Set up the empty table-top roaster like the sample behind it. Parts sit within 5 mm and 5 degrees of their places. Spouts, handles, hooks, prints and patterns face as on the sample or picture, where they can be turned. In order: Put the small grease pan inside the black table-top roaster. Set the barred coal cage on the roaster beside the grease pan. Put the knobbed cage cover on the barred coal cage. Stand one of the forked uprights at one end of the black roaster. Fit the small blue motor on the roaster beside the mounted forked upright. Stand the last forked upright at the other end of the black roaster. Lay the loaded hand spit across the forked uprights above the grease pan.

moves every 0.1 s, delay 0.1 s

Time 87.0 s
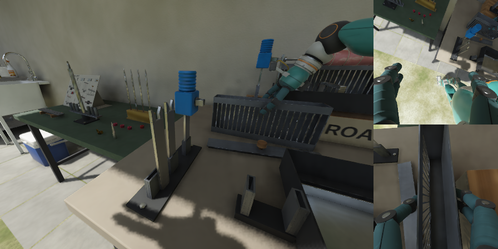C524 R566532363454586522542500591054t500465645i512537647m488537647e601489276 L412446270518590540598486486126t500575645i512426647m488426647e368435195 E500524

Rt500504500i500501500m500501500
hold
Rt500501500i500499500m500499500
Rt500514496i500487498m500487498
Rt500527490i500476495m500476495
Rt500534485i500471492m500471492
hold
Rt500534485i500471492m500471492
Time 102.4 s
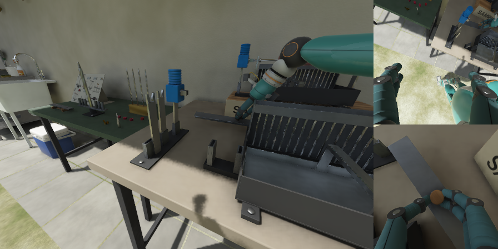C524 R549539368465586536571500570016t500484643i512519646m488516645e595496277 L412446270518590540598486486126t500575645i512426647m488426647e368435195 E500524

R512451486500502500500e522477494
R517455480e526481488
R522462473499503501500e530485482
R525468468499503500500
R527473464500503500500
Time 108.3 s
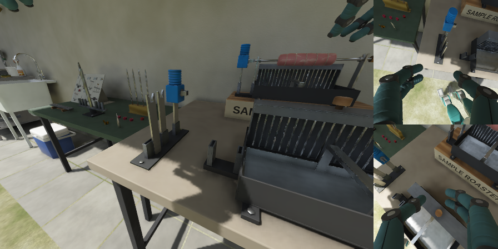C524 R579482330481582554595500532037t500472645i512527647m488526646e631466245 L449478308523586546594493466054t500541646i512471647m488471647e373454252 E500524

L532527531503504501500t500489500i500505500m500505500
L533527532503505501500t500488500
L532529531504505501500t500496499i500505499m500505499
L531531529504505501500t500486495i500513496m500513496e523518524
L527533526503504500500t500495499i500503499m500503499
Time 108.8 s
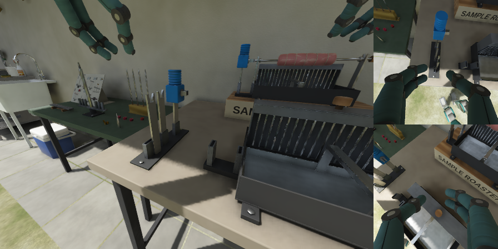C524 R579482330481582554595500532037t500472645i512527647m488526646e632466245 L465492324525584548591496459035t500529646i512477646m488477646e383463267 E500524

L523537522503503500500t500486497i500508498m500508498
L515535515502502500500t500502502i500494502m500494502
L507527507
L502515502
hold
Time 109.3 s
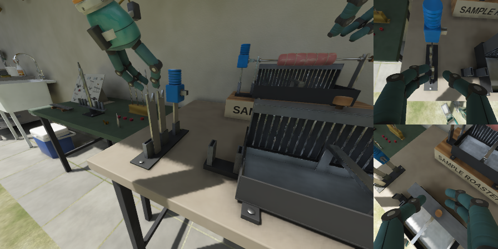C524 R579481330481582554595500532037t500472645i512527647m488526646e632466245 L473508333527582550589498455028t500523645i512479646m488479646e391473274 E500524

hold
L500500500i500499500m500499500
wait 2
L499505501500501500500
L498512502t500496500i500504500m500504500
L498519502t500492497i500506498m500506498
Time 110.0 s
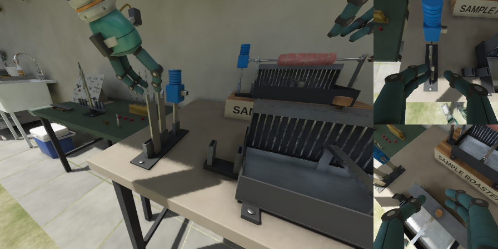C524 R579482330481582554595500532037t500472645i512527647m488526646e632466245 L473511333528582550589498455030t500524645i512477647m488477647e391476273 E500524

L500522502t500497500i500503500m500503500
L500524501500501500500t500496499i500504499m500504499
L500523500t500488496i500510497m500510497
L500519500t500497501i500504501m500504501
L500513500t500500502
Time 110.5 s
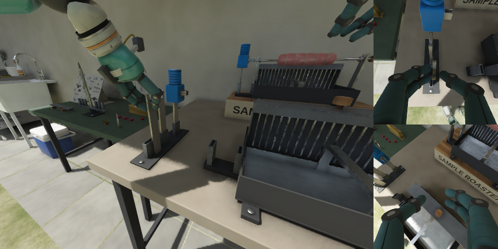C524 R579482330481582554595500532037t500472645i512527647m488526646e632466245 L473523334528582549589498454009t500512643i512487645m488487645e391482272 E500524

L500507500t500501503i500501502m500501502
Lt500495499i500504499m500504499
Lt500482492i500515494m500515494
Lt500495498i500504498m500504498
Lt500490496i500509497m500509497
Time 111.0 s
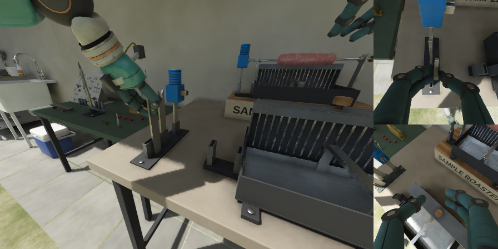C524 R579481330481582554595500532037t500472645i512527647m488526646e632466245 L473525334528582549589498454002t500509643i512490645m488490645e391483272 E500524

Lt500480489i500516493m500517493
Lt500473482i500523488m500523488
Lt500473482
L500498500t500473482i500523488m500524487
L500492500
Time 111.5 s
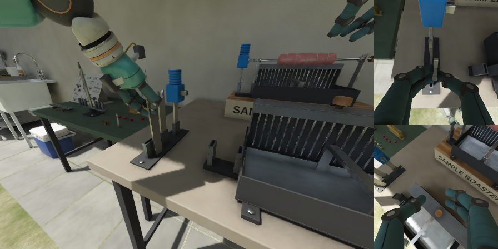C524 R579481330481582554595500532037t500472645i512527647m488526646e632466245 L473525334528582549589498454000t500508643i512491645m488491645e391483272 E500524

L500485500
L500478500
L500474500
L500471500
L503472499
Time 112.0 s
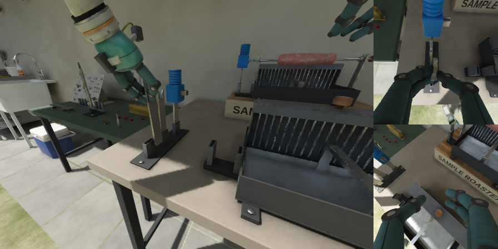C524 R579481330481582554595500532037t500472645i512527647m488526646e632466245 L473515334528582549589498454000t500508643i512491645m488491645e391479273 E500524

L513469495500499500500
L525468491
L536475486500499501500
L544485483501498502500
L547491481501498502500
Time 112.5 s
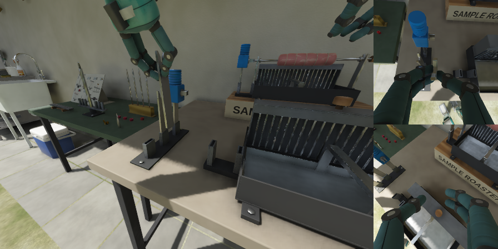C524 R579481330481582554595500532037t500472645i512527647m488526646e632466245 L485500329526583550589498455000t500508643i512491645m488491645e399471279 E500524

L548493481501499502500
L548494481501499501500
L548494481501498501500
L548495481501498501500
L547498481501499501500
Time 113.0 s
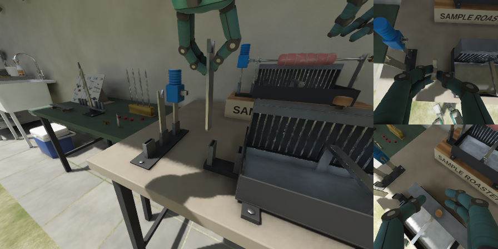C524 R579481330482582554595500532037t500472645i512527647m488526646e632466245 L514497319522582552591502458000t500508643i512491645m488491645e429466289 E500524

L542509483501499501500
L534518486501499501500
L521521491
L509517497
L502509499
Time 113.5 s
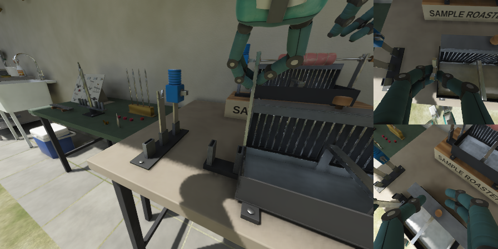C524 R579482330481582554595500532037t500472645i512527647m488526646e631466245 L529504313519582553591504460000t500507643i512491645m488491645e445467290 E500524

L500503499500500500500
hold
hold
hold
Lt500474484i500524487
hold
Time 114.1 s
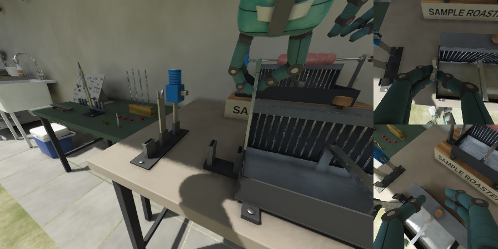C524 R579481330481582554595500532037t500472645i512527647m488526646e632466245 L529506313520582553591504460000t500507643i512491645m488491645e445469290 E500524

hold
L499500501501499501500
L498501502502497503500
L499503502502497503500
L500504501
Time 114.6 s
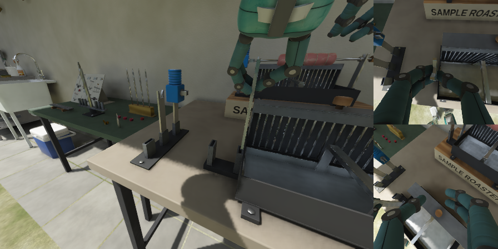C524 R579482330481582554595500532037t500472645i512527647m488526646e632466245 L529506313516582555592507462000t500508643i512491645m488491645e446468290 E500524

L500505500
L500505500
L500505499
L500505499
L500504499
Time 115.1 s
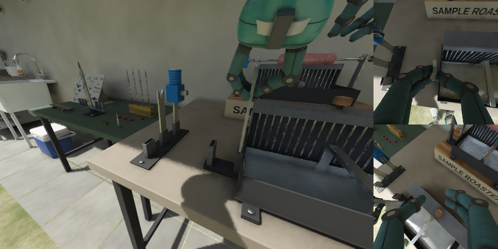C524 R579481330481582554595500532037t500472645i512527647m488526646e632466245 L529509314515582556593508463000t500508643i512491645m488491645e447469290 E500524

L500501500
hold
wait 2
L500505500
L500512500
L500520499
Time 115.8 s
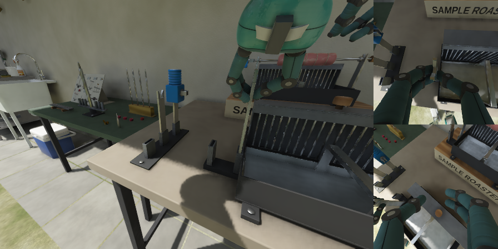C524 R579481330481582554595500532037t500472645i512527647m488526646e632466245 L529512314515582556593508463000t500508643i512491645m488491645e447471290 E500524

L500524499
L500521500
L500515500t500480489i500518491m500519491
L499509500t500493497i500507497m500507497
L499504500t500501500i500499500m500499500
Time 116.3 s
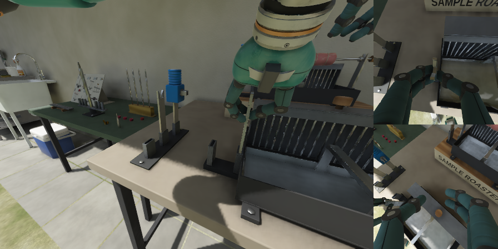C524 R579482330481582554595500532037t500472645i512527647m488526646e632466245 L529521314515582556593508463000t500508643i512491645m488491645e447476289 E500524

Lt500502500i500498500m500498500
Lt500503500i500497500m500497500
Lt500503500i500497500m500497500
hold
Lt500503500i500497500m500497500
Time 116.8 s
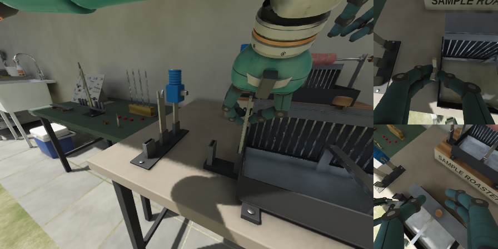C524 R579482330481582554595500532037t500472645i512527647m488526646e632466245 L529523314515582556593508463008t500512644i512487646m488487646e447477289 E500524

Lt500504501i500497500m500497500
L500494500t500504502i500497501m500497501
L500487500t500503502
L500479500t500502501
L499475501i500499500
L495469506499502500500t500501500
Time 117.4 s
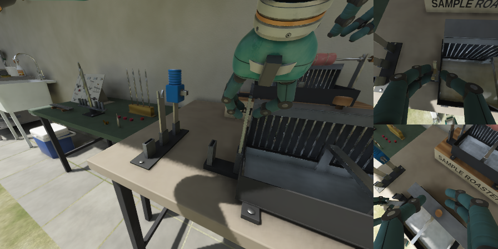C524 R579482330481582554595500532037t500472645i512527647m488526646e632466245 L529517314515582556593508463017t500517645i512483647m488483647e447474290 E500524

L490466513499504500500t500503500i500497500m500497500
L482468524499507500500t500512500i500489500m500489500
L474473533499510500500t500519500i500481500m500481500
L469479538499512499500t500520500i500479500m500479500
L469483540498513499500t500514500
